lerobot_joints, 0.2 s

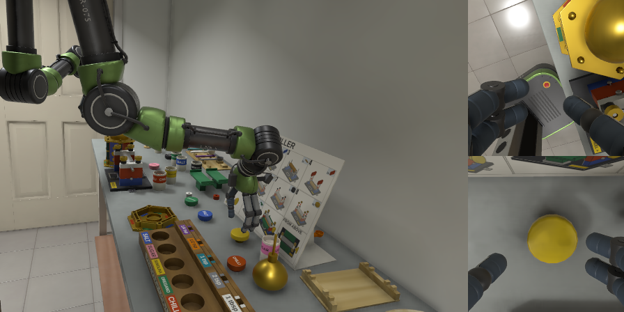R joints 29 6 80 38 -99 72, 455 -351 62, 0 1 -100, -16 -99 0, 65, tips 0 -42 145, 12 41 147, -12 40 146. L joints 50 -10 120 42 -105 103, 333 409 203, 0 0 -100, 77 -64 0, 28, tips 0 23 145, 12 -22 147, -12 -22 146. Torso joints 837. Base. Camera -110 -924 456, 65 71 -26, 75 -65 10
{"right_j1.pos": 29.0, "right_j2.pos": 5.8, "right_j3.pos": 79.7, "right_j4.pos": 38.0, "right_j5.pos": -99.1, "right_j6.pos": 71.9, "right_grip.pos": 52, "right_thumb_x.pos": 0.0, "right_thumb_y.pos": -41.7, "right_thumb_z.pos": 145.1, "right_index_x.pos": 11.5, "right_index_y.pos": 40.9, "right_index_z.pos": 146.5, "right_middle_x.pos": -11.5, "right_middle_y.pos": 40.3, "right_middle_z.pos": 146.5, "left_j1.pos": 50.0, "left_j2.pos": -10.0, "left_j3.pos": 120.2, "left_j4.pos": 42.1, "left_j5.pos": -105.4, "left_j6.pos": 103.3, "left_grip.pos": 22, "left_thumb_x.pos": 0.0, "left_thumb_y.pos": 23.1, "left_thumb_z.pos": 145.2, "left_index_x.pos": 11.5, "left_index_y.pos": -22.3, "left_index_z.pos": 146.7, "left_middle_x.pos": -11.5, "left_middle_y.pos": -22.3, "left_middle_z.pos": 146.4, "t1.pos": 837.2, "forward.pos": 0.0, "left.pos": 0.0, "turn_left.pos": 0.0}

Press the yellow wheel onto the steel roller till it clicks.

{"right_j1.pos": 29.6, "right_j2.pos": 6.9, "right_j3.pos": 76.9, "right_j4.pos": 37.4, "right_j5.pos": -98.4, "right_j6.pos": 69.7, "right_grip.pos": 52, "right_thumb_x.pos": 0.0, "right_thumb_y.pos": -41.0, "right_thumb_z.pos": 144.8, "right_index_x.pos": 11.5, "right_index_y.pos": 41.3, "right_index_z.pos": 146.8, "right_middle_x.pos": -11.5, "right_middle_y.pos": 40.8, "right_middle_z.pos": 146.9, "left_j1.pos": 50.1, "left_j2.pos": -10.0, "left_j3.pos": 120.2, "left_j4.pos": 42.1, "left_j5.pos": -105.4, "left_j6.pos": 103.3, "left_grip.pos": 23, "left_thumb_x.pos": 0.0, "left_thumb_y.pos": 23.1, "left_thumb_z.pos": 145.3, "left_index_x.pos": 11.5, "left_index_y.pos": -22.6, "left_index_z.pos": 146.8, "left_middle_x.pos": -11.5, "left_middle_y.pos": -22.4, "left_middle_z.pos": 146.4, "t1.pos": 837.2, "forward.pos": -0.1, "left.pos": 0.1, "turn_left.pos": 0.0}
